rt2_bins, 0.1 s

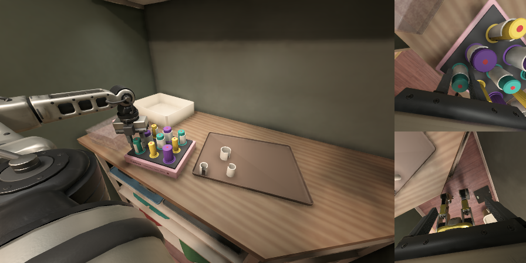R 316 -128 269, 0 0 -100, 0 -100 0, 110. L 238 537 84, 1 2 -100, 78 -63 0, 36. Base. Head 44 34. Camera 102 59 435, 60 58 -55, 70 -72 0

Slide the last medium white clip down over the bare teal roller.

0 128 128 128 128 128 128 0 128 128 134 128 128 127 178 128 128 128 128 128
